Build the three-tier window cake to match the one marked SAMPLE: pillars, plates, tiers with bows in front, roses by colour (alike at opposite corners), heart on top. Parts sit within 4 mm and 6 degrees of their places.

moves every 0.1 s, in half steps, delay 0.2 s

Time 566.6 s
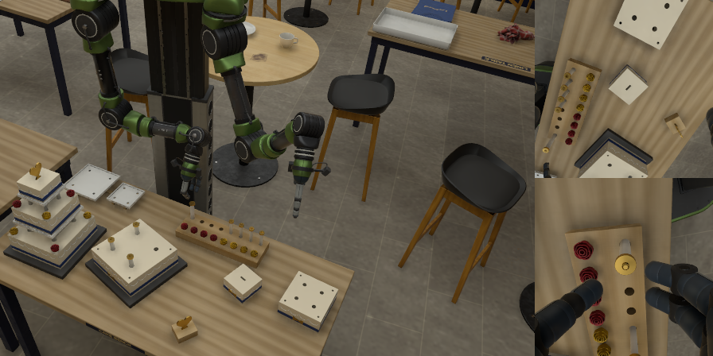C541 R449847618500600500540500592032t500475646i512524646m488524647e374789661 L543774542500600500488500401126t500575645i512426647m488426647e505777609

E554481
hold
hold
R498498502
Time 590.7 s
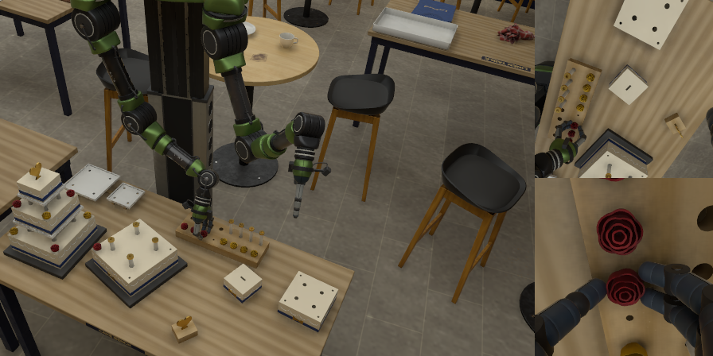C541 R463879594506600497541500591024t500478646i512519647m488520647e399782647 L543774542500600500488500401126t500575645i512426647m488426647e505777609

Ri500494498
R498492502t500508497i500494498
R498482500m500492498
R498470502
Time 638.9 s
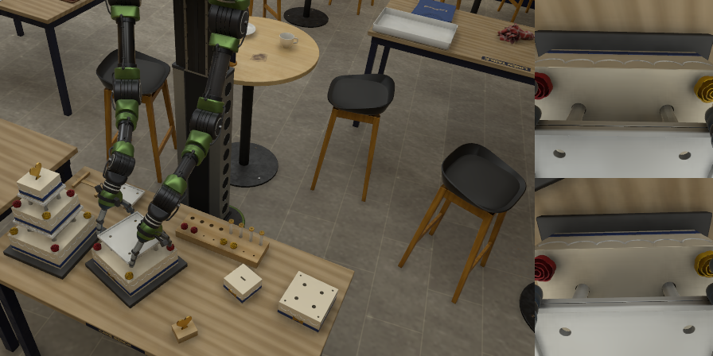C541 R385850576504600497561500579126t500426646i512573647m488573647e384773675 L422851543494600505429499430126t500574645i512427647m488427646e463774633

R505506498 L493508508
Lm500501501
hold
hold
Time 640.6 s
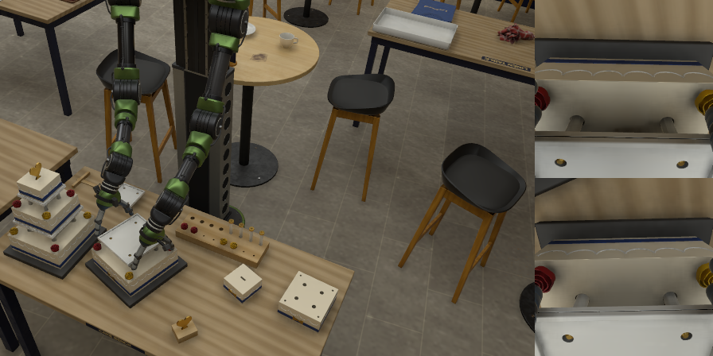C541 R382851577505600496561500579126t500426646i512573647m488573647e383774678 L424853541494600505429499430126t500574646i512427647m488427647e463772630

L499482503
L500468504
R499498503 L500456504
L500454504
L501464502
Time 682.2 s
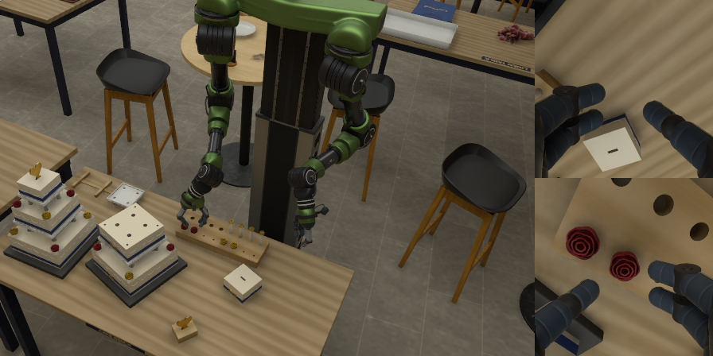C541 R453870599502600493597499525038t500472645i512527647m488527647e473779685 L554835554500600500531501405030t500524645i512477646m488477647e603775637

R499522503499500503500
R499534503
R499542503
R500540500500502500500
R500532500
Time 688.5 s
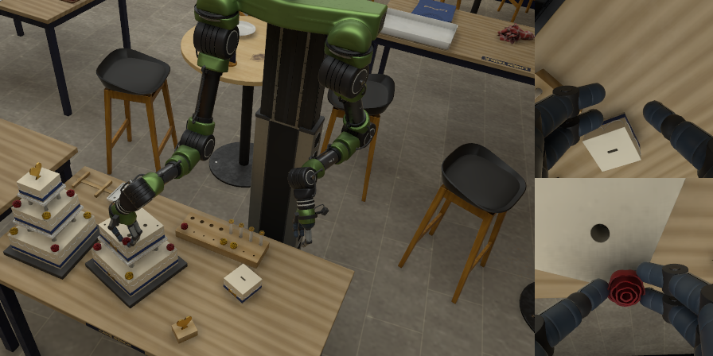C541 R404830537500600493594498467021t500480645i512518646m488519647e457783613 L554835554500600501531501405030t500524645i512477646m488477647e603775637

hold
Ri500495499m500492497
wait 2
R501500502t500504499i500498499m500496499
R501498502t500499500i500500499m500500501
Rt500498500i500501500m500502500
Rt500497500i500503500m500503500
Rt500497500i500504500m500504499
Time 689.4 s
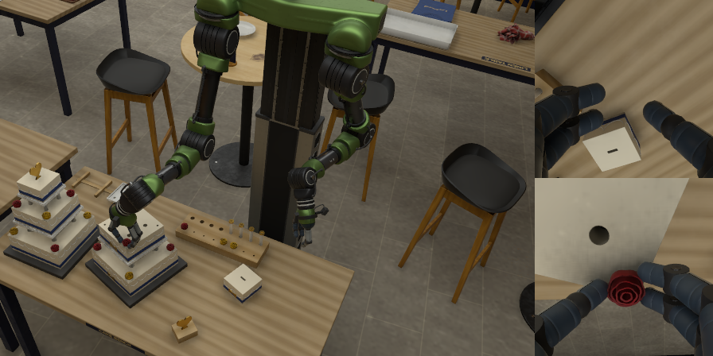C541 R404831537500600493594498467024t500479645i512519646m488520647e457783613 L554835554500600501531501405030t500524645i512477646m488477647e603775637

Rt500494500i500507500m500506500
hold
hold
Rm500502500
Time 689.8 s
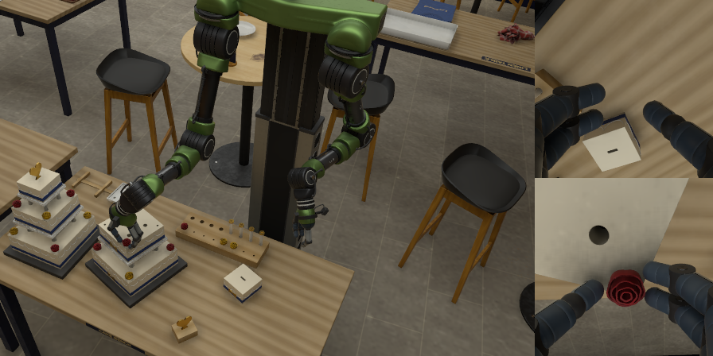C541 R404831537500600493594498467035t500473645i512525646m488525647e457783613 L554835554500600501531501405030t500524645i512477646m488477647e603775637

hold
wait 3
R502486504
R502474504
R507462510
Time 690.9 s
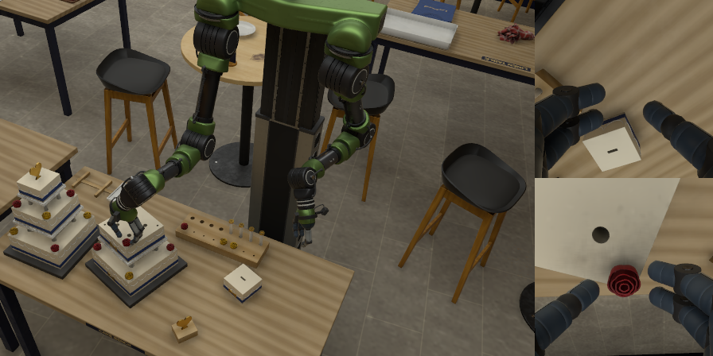C541 R406825539500600493594498467038t500472645i512527646m488527647e458784615 L554835554500600501531501405030t500524645i512477646m488477647e603775637

R569494609502500504500
R573500619
R576506621
R574516620503498501500
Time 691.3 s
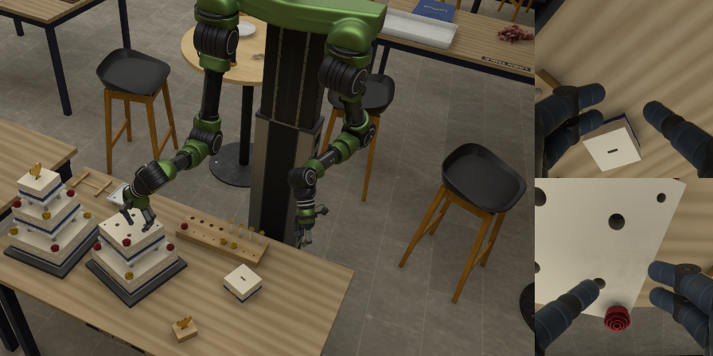C541 R416823555498600493594499467038t500472645i512527646m488527647e465788630 L554835554500600501531501405030t500524645i512477646m488477647e603775637

R571528619
R567546615501498502500
R562562610500498500500
R555578603500496500500
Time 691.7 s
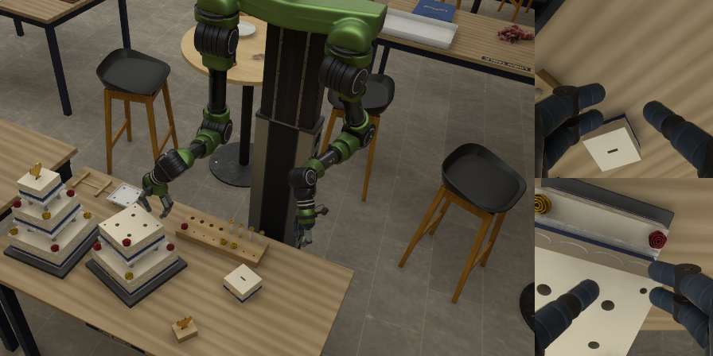C541 R427827573497600494595500468038t500472645i512527646m488527647e473789651 L554835554500600501531501405030t500524645i512477646m488477647e603775637

R550590596
R545600590499494498500
R542606584
R539612577499494498500
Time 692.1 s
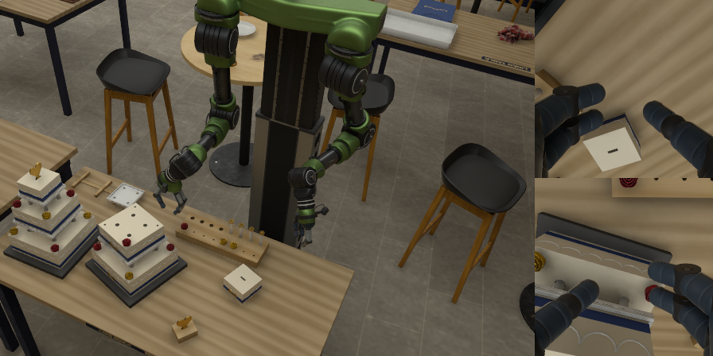C541 R435841589497600494595501470038t500472645i512527646m488527647e478785670 L554835554500600500531501405030t500524645i512477646m488477647e603775637

R534614570
R529610559
R522600545500496500500
R513580529
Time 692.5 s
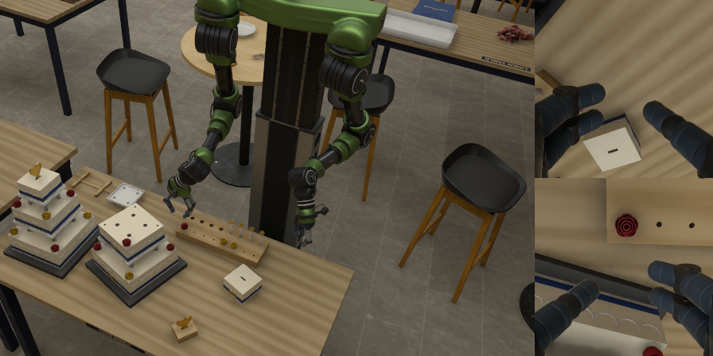C541 R441858600498600493596500472038t500472645i512527646m488527647e480781680 L554835554500600500531501405030t500524645i512477646m488477647e603775637

R507558516
R503534507
hold
hold
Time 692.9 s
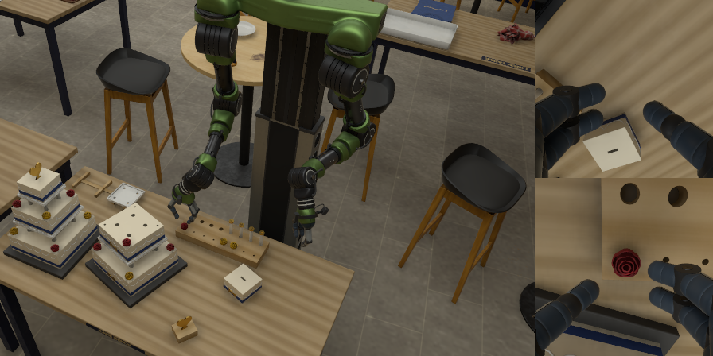C541 R443869604498600493596500473038t500472645i512527646m488527647e479781680 L554835554500600500531501405030t500524645i512477646m488477647e603775637

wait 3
R499500498
hold
R498500496
R499500498
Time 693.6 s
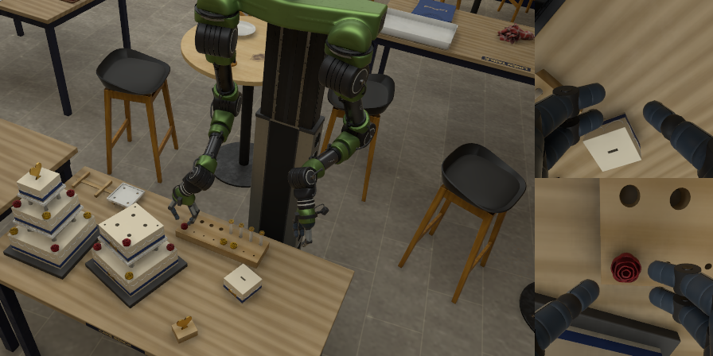C541 R443870604498600493596500473038t500472645i512527646m488527647e479781680 L554835554500600500531501405030t500524645i512477646m488477647e603775637

hold
hold
R501510502500502500500
R503520501
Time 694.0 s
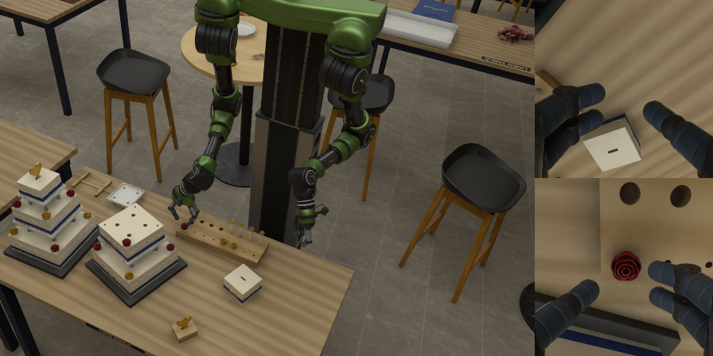C541 R443870604498600493596500473038t500472645i512527646m488527647e479781680 L554835554500600500531501405030t500524645i512477646m488477647e603775637

R503534501
R503542501498502501500
R500542500
R500534500
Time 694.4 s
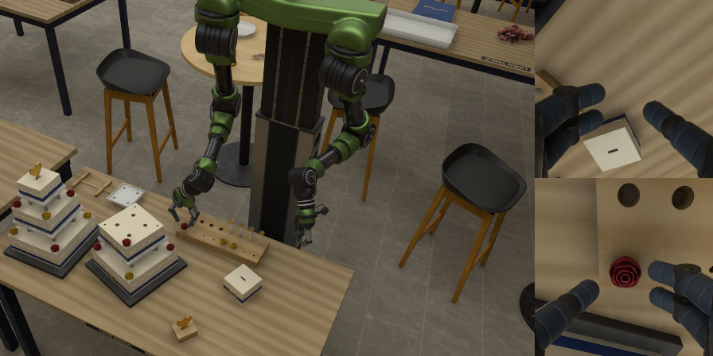C541 R443874604498600493596500473038t500472645i512527646m488527647e479782679 L554835554500600500531501405030t500524645i512477646m488477647e603775637

hold
R501510502
hold
hold
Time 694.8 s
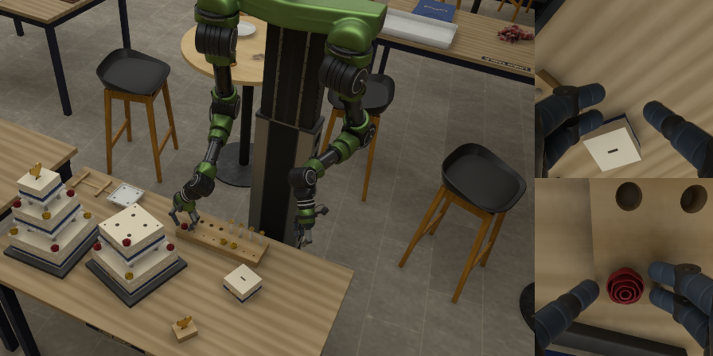C541 R443879604498600493596500472038t500472645i512527646m488527647e478783677 L554835554500600500531501405030t500524645i512477646m488477647e603775637

hold
Rt500503501i500496501m500495500
Rt500510501i500490501m500489500
Rt500503499i500498499m500497499
Rt500503500i500497500m500497500
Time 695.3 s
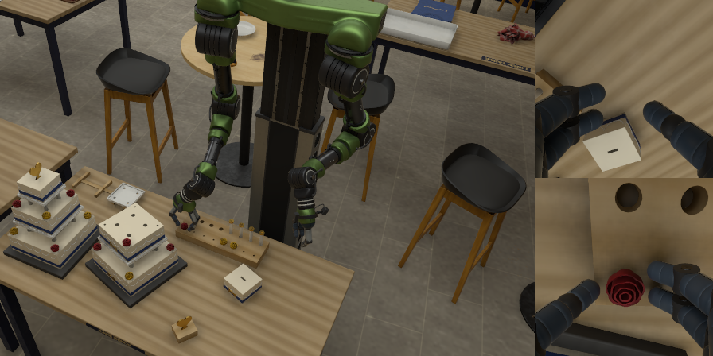C541 R443879604498600493596500472031t500475646i512523647m488523647e478783677 L554835554500600500531501405030t500524645i512477646m488477647e603775637

Rt500502500i500498500m500499500
Rt500506499i500495499m500496499
Rt500503500i500497500m500497500
Rt500502499i500498499
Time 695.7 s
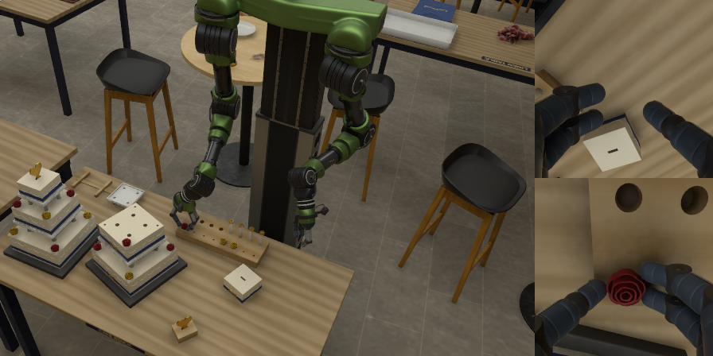C541 R443879604498600493596500472024t500479646i512520647m488520647e478783677 L554835554500600500531501405030t500524645i512477646m488477647e603775637

Rt500505498i500496499m500496499
Rt500508497i500493498m500493498
R500498500
R500488500t500508498m500493498
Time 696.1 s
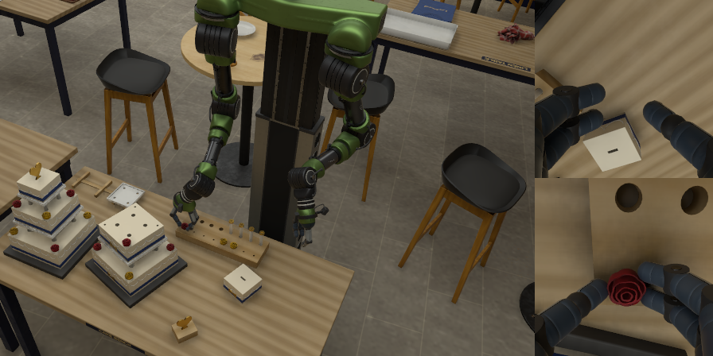C541 R443879604498600493596500472022t500480645i512519646m488520647e478783677 L554835554500600500531501405030t500524645i512477646m488477647e603775637

R500476500
R500462500
R497450499
R489434494
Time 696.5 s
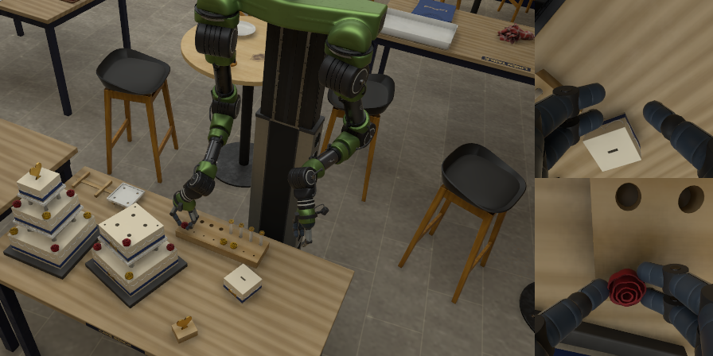C541 R443876604498600493596500472021t500481645i512519646m488519647e479782678 L554835554500600500531501405030t500524645i512477646m488477647e603775637

R479418487502500499500
R464402479502498499500
R449390470
R438382464503498501500
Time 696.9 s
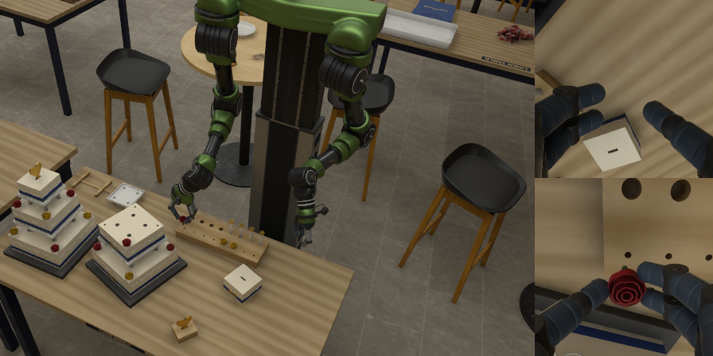C541 R441864602498600493596500472021t500481645i512519646m488519647e481781680 L554835554500600500531501405030t500524645i512477646m488477647e603775637

R430382461503498501500
R427382458503496501500
R422384458503496501500
R418386460503496501500
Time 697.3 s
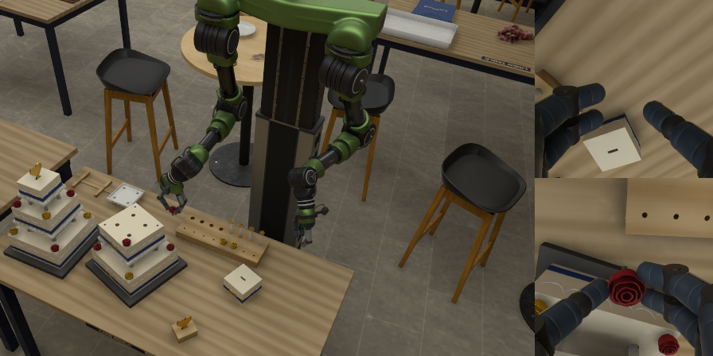C541 R430846596498600494596500474021t500481645i512519646m488519647e484783673 L554835554500600500531501405030t500524645i512477646m488477647e603775637

R415390461502496499500
R410398459500494500500
R404410457499494498500
R407436458498494501500
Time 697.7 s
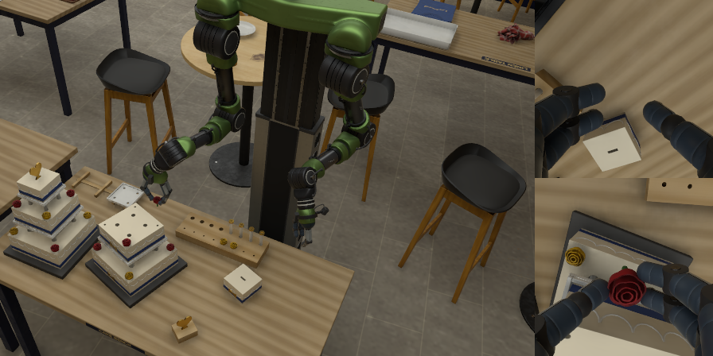C541 R417828590499600495597500476021t500481645i512519646m488519647e481787660 L554835554500600500531501405030t500524645i512477646m488477647e603775637

R417462461496494502500
R439492471
R464510483
R486516493
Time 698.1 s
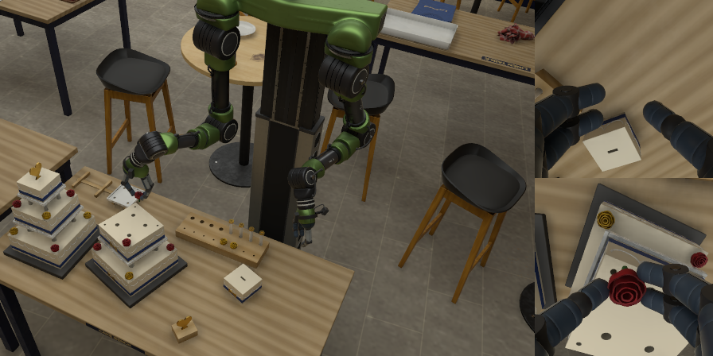C541 R404820583499600493598499479021t500481645i512519646m488519647e474789648 L554835554500600501531501405030t500524645i512477646m488477647e603775637

hold
R500504500
hold
hold
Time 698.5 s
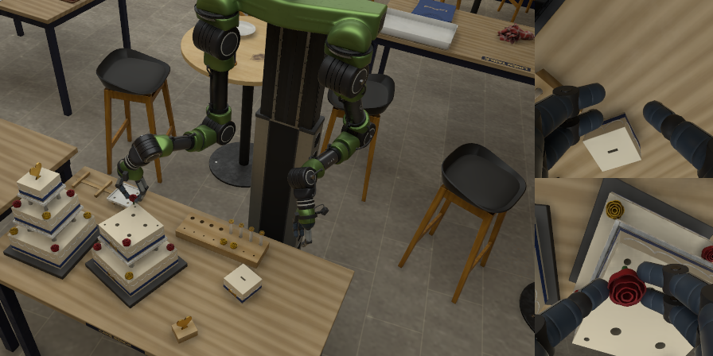C541 R402822582499600493598500480021t500481645i512519646m488519647e473789647 L554835554500600500531501405030t500524645i512477646m488477647e603775637

R501502502498500496500
R503504503498500495500
R503510503
R503514501
R501518502t500507498m500492497
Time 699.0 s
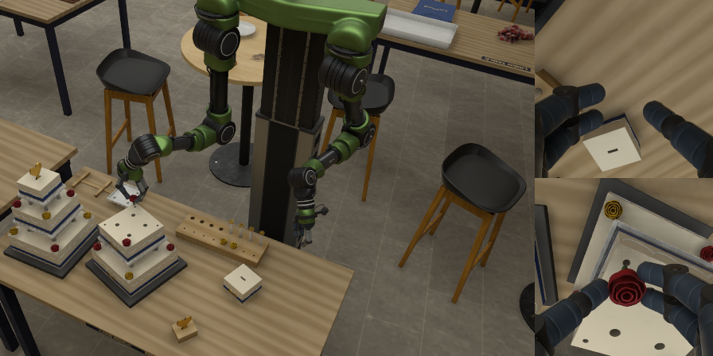C541 R402823582501600492598498480021t500481645i512519646m488519647e473789647 L554835554500600501531501405030t500524645i512477646m488477647e603775637

R501520502
R501524502
R501528502
R500526500
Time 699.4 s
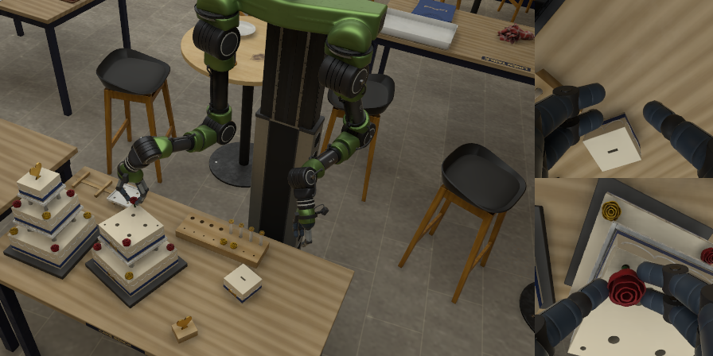C541 R402826583501600492598497480021t500480645i512518646m488519646e474789647 L554835554500600500531501405030t500524645i512477646m488477647e603775637

R500522500
R503514501
hold
hold
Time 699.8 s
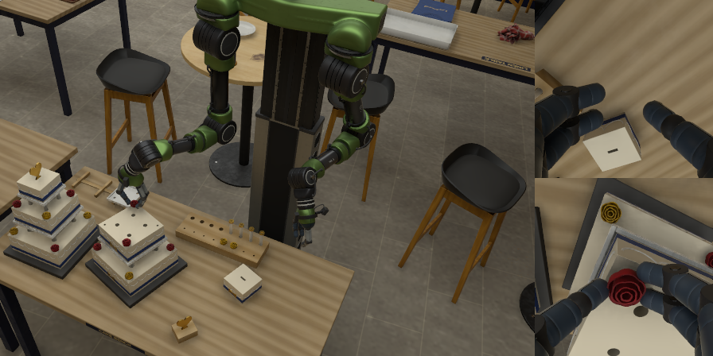C541 R402830582501600492598497479021t500480645i512518646m488519646e474789648 L554835554500600500531501405030t500524645i512477646m488477647e603775637

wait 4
R501500502
hold
hold
R501498502t500504499i500497499m500496499
Rt500499500i500499500m500499500
Rt500498500i500502500m500502500
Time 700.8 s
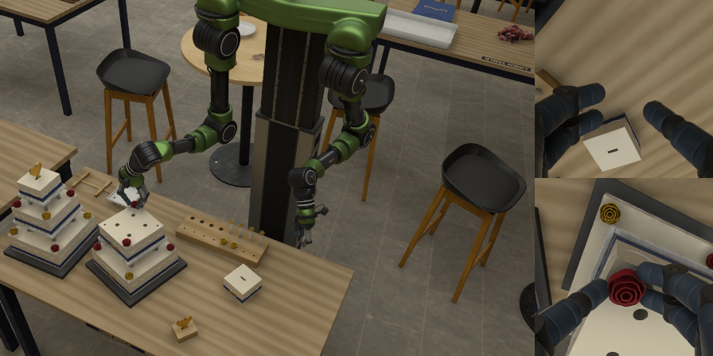C541 R402831583501600492598497480021t500480645i512519646m488519646e474789648 L554835554500600500531501405030t500524645i512477646m488477647e603775637

R501498502t500498500i500503500m500503500
Rt500497500i500504500m500504500
Rt500494500i500507500m500506500
hold
hold
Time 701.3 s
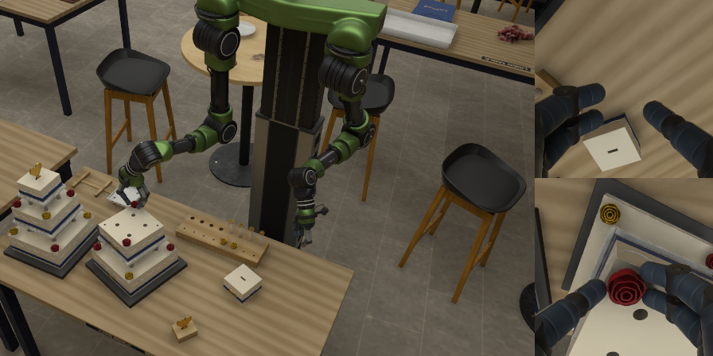C541 R402830583501600492598497480028t500477645i512522647m488522647e474789648 L554835554500600500531501405030t500524645i512477646m488477647e603775637

R500486500
R501472502
R510456502
R528448503501498502500
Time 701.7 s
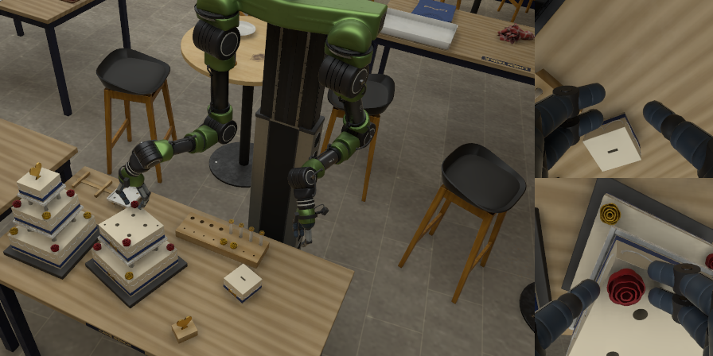C541 R402830583501600492598497479037t500472645i512527647m488526647e474789648 L554835554500600500531501405030t500524645i512477646m488477647e603775637

R558456502502492504500
R591472503502488504500
R618498504501484502500
R633520504500482500500
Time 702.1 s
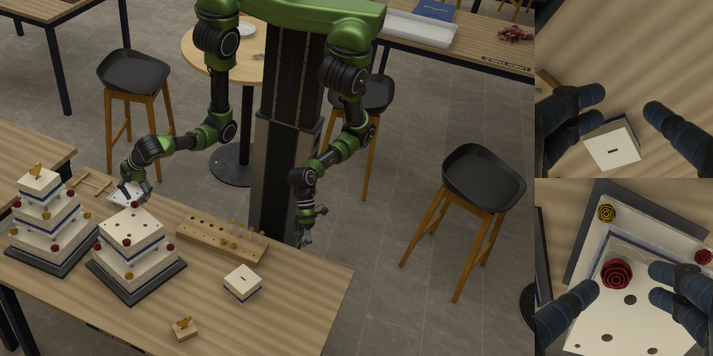C541 R407822583500600492598499482037t500472645i512527647m488527647e476789651 L553835554500600501531501405030t500524645i512477646m488477647e603775637

R637540502500480500500
R637554502500480500500
R636562500499480498500
R633566499499480498500
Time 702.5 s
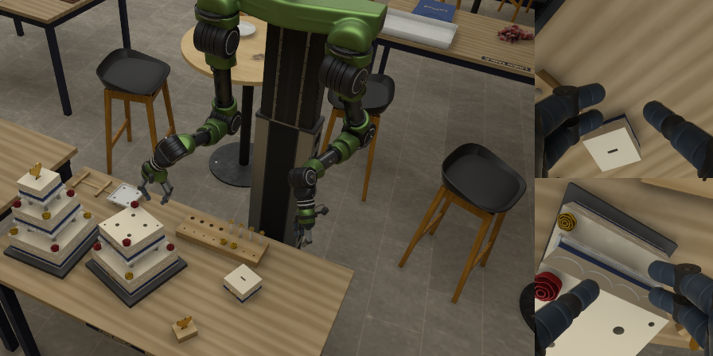C541 R428825583499600493600500491037t500472645i512527647m488527647e479786665 L554835554500600500531501405030t500524645i512477646m488477647e603775637

R633570499499480498500
R632572500499480498500
R632574500501480497500
R629576499501480497500
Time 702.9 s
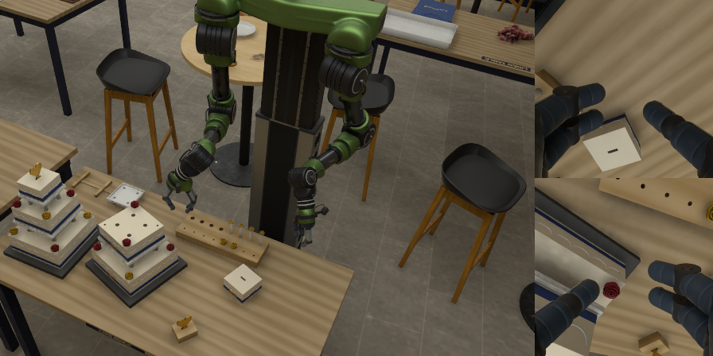C541 R449836583499600493600501502038t500472645i512527647m488527647e471784673 L554835554500600500531501405030t500524645i512477646m488477647e603775637

R628578497501482497500
R628580497499482498500
R626582498499482498500
R623586500499482498500
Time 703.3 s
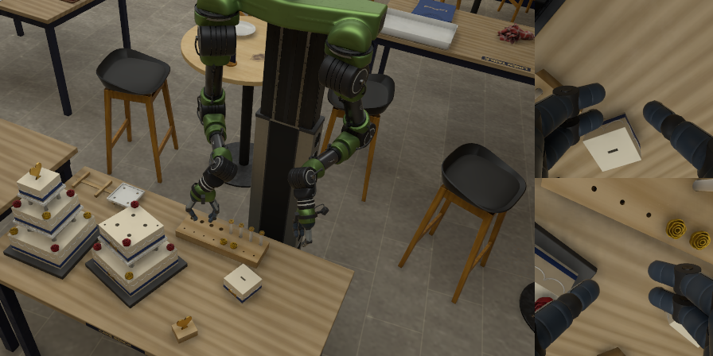C541 R469848582500600493599501512038t500472645i512527647m488527647e462785670 L554835554500600500531501405030t500524645i512477646m488477647e603775637

R607584500501484497500
R590582499501486497500
R560570502
R534556502
